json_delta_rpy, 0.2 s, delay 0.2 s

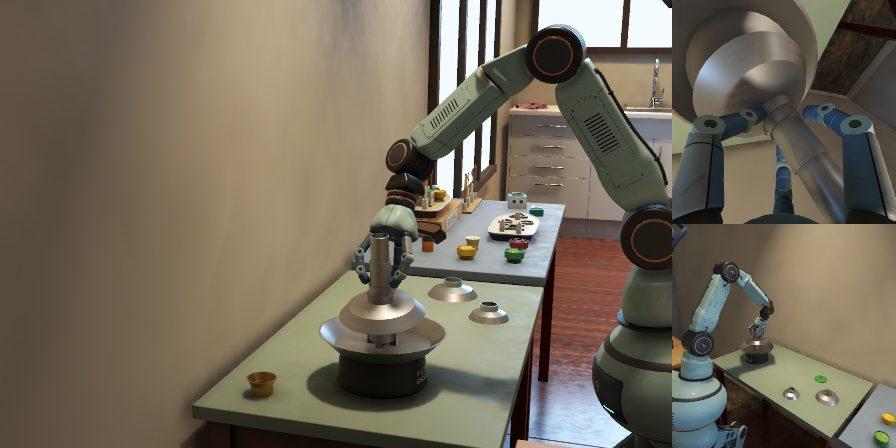R 458 -60 204, 25 45 -86, 42 75 52, 49, tips 0 -32 146, 29 16 146, -29 16 146. Base. Camera 615 1469 650, -4 -98 -21, -100 4 0

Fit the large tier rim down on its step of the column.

{"arm": {"position": {"x": -0.4, "y": -1.1, "z": -7.2}, "grip": 0.32}}
